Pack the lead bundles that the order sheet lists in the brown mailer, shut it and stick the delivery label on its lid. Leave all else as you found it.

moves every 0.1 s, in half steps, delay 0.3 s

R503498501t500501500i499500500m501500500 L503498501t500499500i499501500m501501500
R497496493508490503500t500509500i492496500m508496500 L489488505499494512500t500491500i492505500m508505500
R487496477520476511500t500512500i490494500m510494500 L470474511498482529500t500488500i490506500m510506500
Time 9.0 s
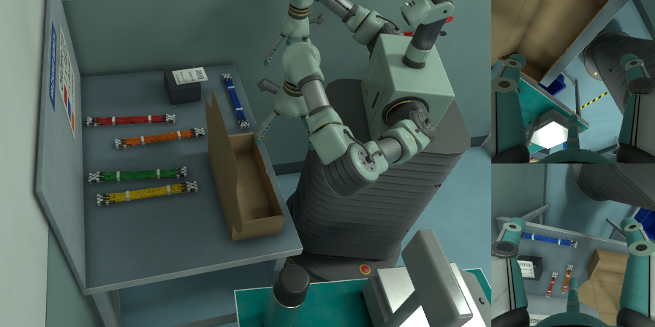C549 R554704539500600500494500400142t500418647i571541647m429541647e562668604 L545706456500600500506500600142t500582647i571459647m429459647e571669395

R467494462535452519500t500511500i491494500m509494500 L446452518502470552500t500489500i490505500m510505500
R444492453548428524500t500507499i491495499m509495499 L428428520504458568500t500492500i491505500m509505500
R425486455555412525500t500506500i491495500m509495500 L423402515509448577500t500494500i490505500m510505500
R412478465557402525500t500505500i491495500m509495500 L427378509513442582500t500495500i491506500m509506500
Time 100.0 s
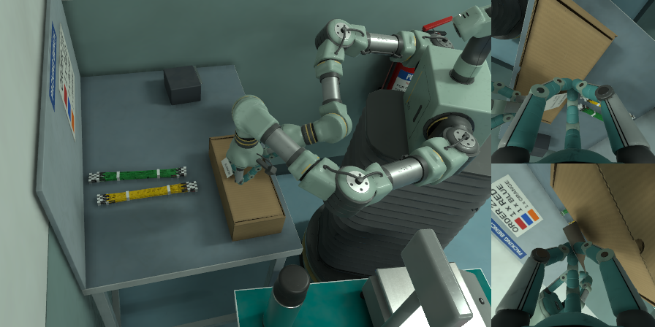C549 R527731461411546497526545414000t500494647i507505647m493503646e584677527 L518728432500600500472500404000t500506647i507495647m494495647e574684392

R505500502499500498500t500504498i494496497m505498498 L498500514
R508508503499500494500t500501500i499500500m501500500 L490502537501500497500
R508516503500500491500t500499500i501501500m499501500 L482508567501500493500
R509522505501500488500t500497500i502501500m498501500 L473510591502500490500
R507522506501500487500t500496499i503502499m497502499 L470520604503500488500m506503497
R506520504501500487500t500492499i507503499m493504499 L470532604504500489500
R506516504500500489500t500492500i509504499m494504500 L475546586502500490500
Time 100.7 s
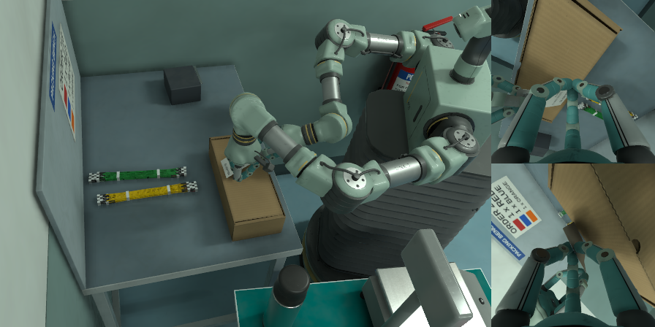C549 R528733461413548497527544414002t500492647i508506648m492504647e583677527 L516729438503600501473501404000t500506647i507495647m494495647e570684400

R505512502500500491500i509503499m495503501 L483556560502500495500
R505508502 L493554534t500497498
R503502501 L498544516
L502532505
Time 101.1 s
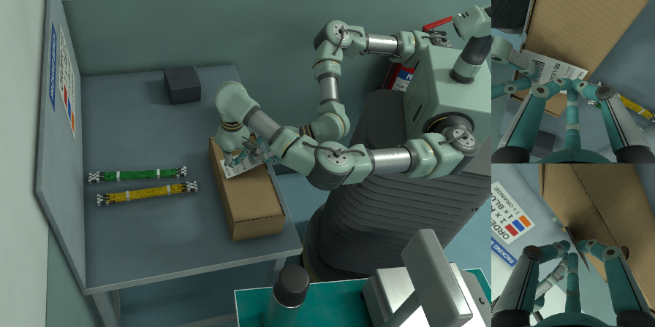C549 R529737461416554497530542414017t500484647i515509646m486508646e583679528 L511735453509600502473505404000t500506647i507495647m494495648e564687416

L503526503m505503497
Ri499500501 L503520503
R505498502i498499501
R508498503i497499500 Lt500492496i491505495m510506494
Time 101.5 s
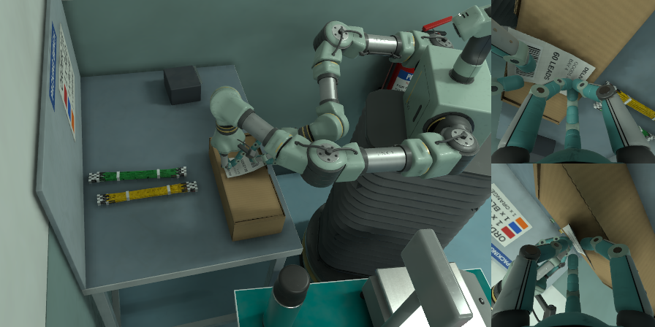C549 R529738461417556497531542415022t500482647i519510646m485508647e583679528 L510742456510599503473505404000t500507647i507496647m494495647e564691417

R508498503 L503508501t500488493i486508491m515509490
R510498502i497498499 L503506501499500498500
R510496502 Lt500488494m515510491
R512496501 L504506500
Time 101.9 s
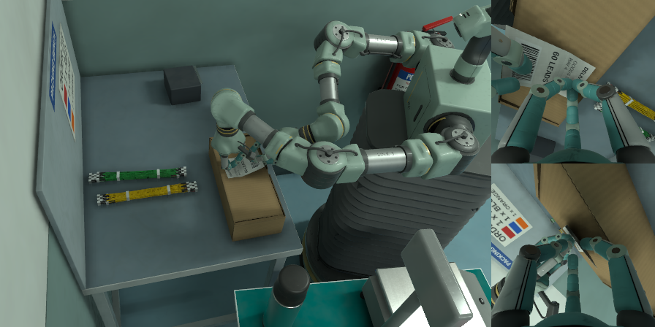C549 R529738461417556497531542415021t500482647i518510647m485508647e583679528 L510743456509600503473505404000t500506646i507496646m495495647e564692417

R512496501i498498499
R514496502
R518496501 Lt500488494m515511490
R529494500i498498498
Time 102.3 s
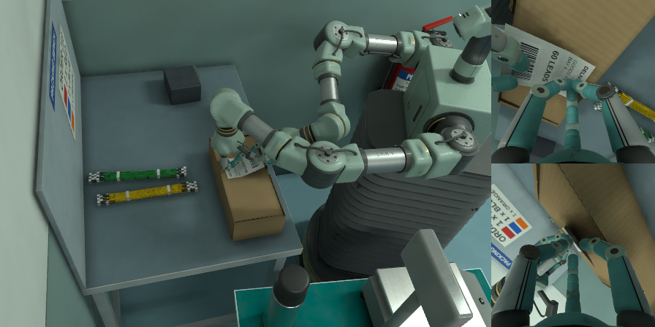C549 R530738461417556497531542415020t500482647i516510647m485508647e583679528 L510743456509600503473505404000t500505646i507496646m496495647e564691417

R543490503i499499499e505480496
R556484503i501500500
R572474505i501501501
R568472504
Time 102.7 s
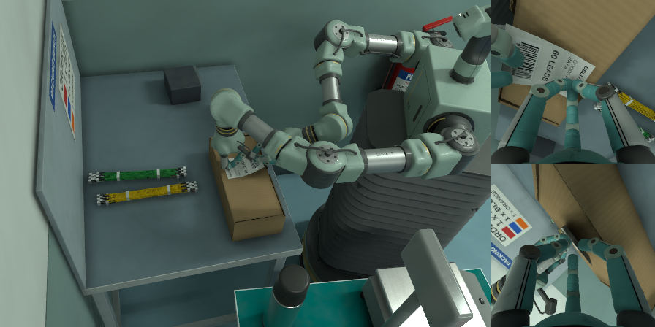C549 R533738461417556497531542415018t500482647i515508646m485508647e583677528 L510743456509600503473505404000t500505646i507496646m496495647e564691417

R547480503
hold
hold
hold
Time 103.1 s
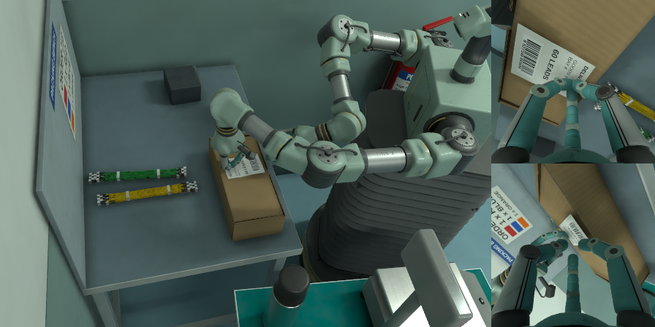C549 R543734462417556497531542415019t500482647i516509647m485509647e585671526 L510743456509600503473505404000t500505647i507496646m496495647e564691417

hold
hold
hold
hold
hold
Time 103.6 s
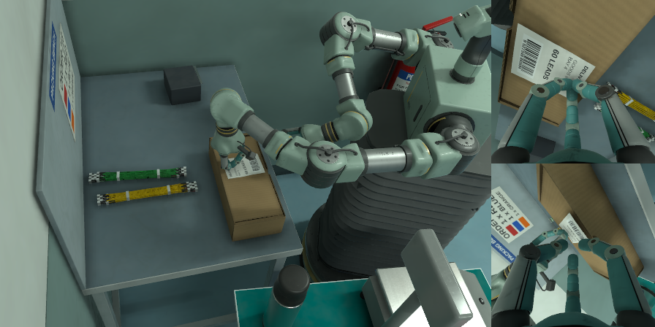C549 R544734462417556497531542415019t500482647i516509647m485509647e585670526 L510743456509600503473505404000t500505646i507496646m496495647e564691417

L506494499
L510484502498500501500
L524476505498500505500
R503496501 L540474511498500510500
L554488513496500515500
R504496500 L557506514497500517500
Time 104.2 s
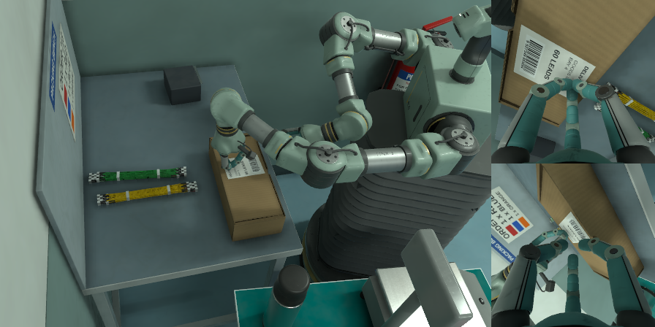C549 R544734462417556497531542415019t500482647i516509647m485509647e585670526 L511742456509600502473504404000t500505647i507496646m495496647e564691416

L543522512
L525528506
L511522506
L505510502t500493497i494504496m508506495
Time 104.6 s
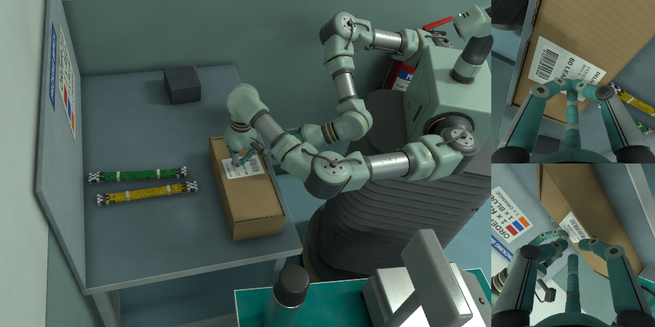C549 R544734462417556497531542415019t500482647i516509647m485509647e585670526 L518742458501600500473500404000t500505647i507496646m495496647e566693408

L505496502t500490495i490506494m511508493
L508484503t500487493i486508491m515510490
L522476505
L537474510
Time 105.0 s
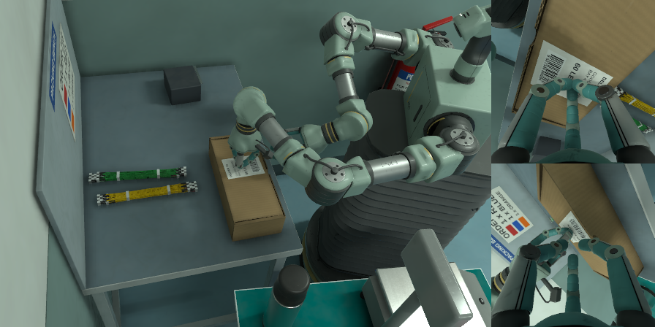C549 R544734462417556497531542415019t500482647i516509647m485509647e585670526 L519743458499600501473500404000t500506647i507496646m495496647e566695407

L552488514
L557506514
L543522512
L525526506
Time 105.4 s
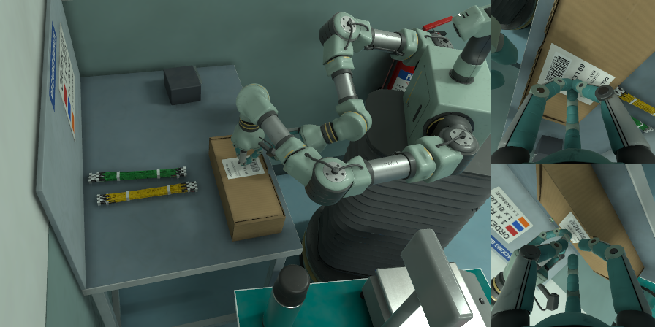C549 R544734462417556497531542415019t500482647i516509647m485509647e585670526 L523741460500600500473500404000t500505647i507496646m495495647e567693405

L511520504
L506512504t500493497i493504497m508506495
Lt500490495i490506494m512508493
Lt500487493i486508491m515510490
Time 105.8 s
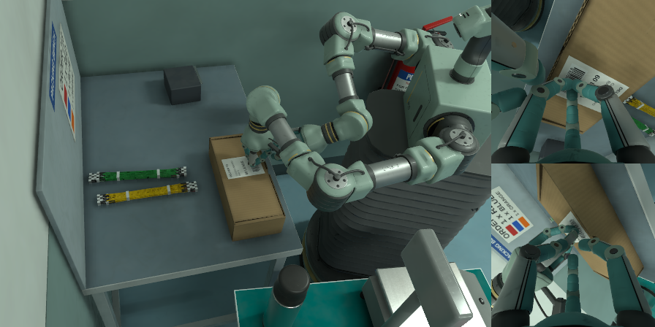C549 R544734462417556497531542415020t500482647i516509647m485509647e585670526 L528744461500600501473500404000t500505647i507496646m495496647e568696403

hold
Rt500500499
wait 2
R504482509t500496500i504502500m496503500 L505482502t500488493
R506466517t500486500i511506500m489507500 L504452500t500497496i494503495m506505494e497474508
R506452524t500480500i517510500m483510500 L505416487t500513499i509495499m490496498e503452497
R508446527t500485500 L510390469t500518500i519489501m479490500e509434485
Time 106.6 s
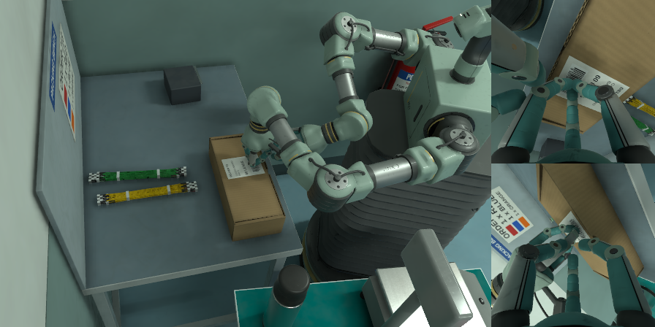C549 R544734462417556497531542415020t500481646i516509647m485509647e585670526 L528744461499600501473500404000t500505647i507496646m495496647e568696403

R511444528t500493500 L519386439t500521501i519489502m480489501e520430462
R510446526t500499500 L524396412t500515500m486492501
R506456524 L528406393t500508500i507497500
R500470524m507492499 L531410383i508500500
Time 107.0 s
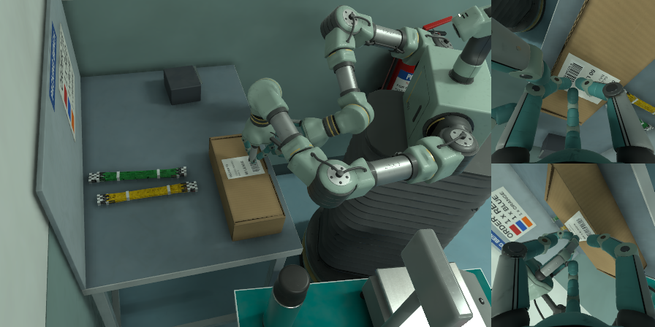C549 R545727465417556497531542415057t500462646i531518647m469518647e587664530 L529732458500600500473500404024t500520646i518490646m483490646e569687401

Rm519484499 L530418388i514507501
R491498524501506497500m531470500 L528428402i519512502
Rm515481499 L521450429i511507501
Rm502496500 L513468457i500501500
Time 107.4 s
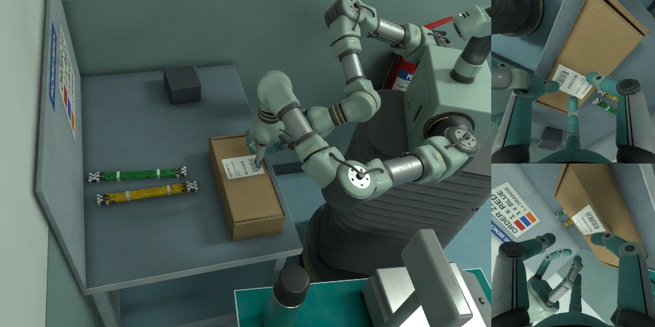C549 R547720466417555494533542415081t500462646i533519647m447545645e588660534 L532718443499600499475499403045t500531647i513473644m474485646e576678390

Rm497502501 L507480477
Rm496503501
Li498500500
hold
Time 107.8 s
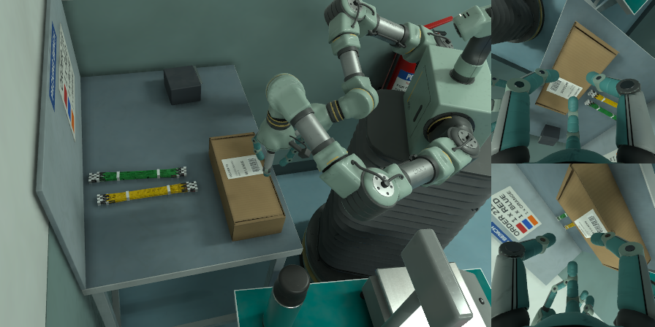C549 R545720468417556497531542415057t500462646i533519647m470516646e588660535 L535710431500600501473501404047t500531647i529485646m473485646e582674383

hold
Rm500501500
hold
hold
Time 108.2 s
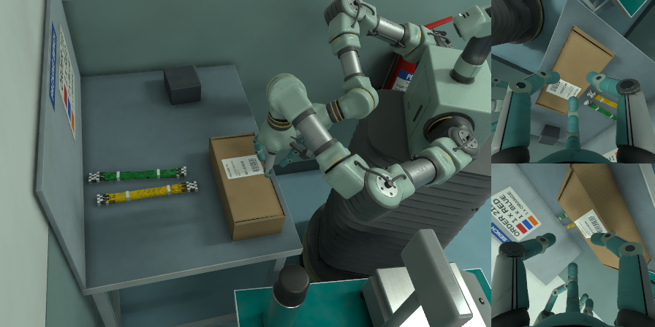C549 R545720468417556497531541415060t500462646i533519647m467518646e588660535 L535709430500600500473500404046t500531647i527485646m473485646e582674383

hold
hold
hold
hold
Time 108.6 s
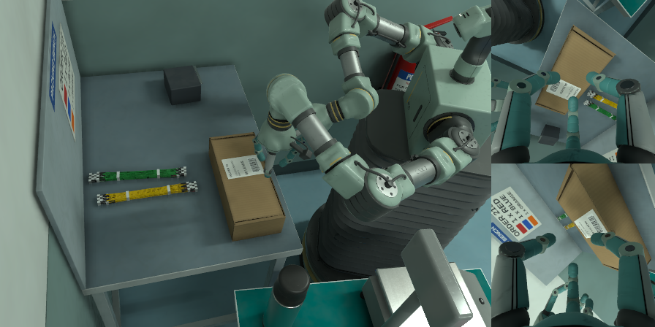C549 R545720468417556497531542415060t500462646i533519647m468519646e588660535 L535709430500600500473500404046t500531647i527485646m473485646e582674383

hold
hold
hold
hold
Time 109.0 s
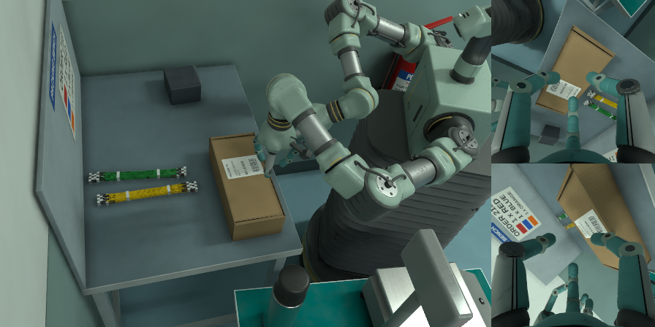C549 R545720468417556497531542415060t500462646i533519647m468519646e588660535 L535709430500600500473500404046t500531647i527485646m473485646e582674383

done
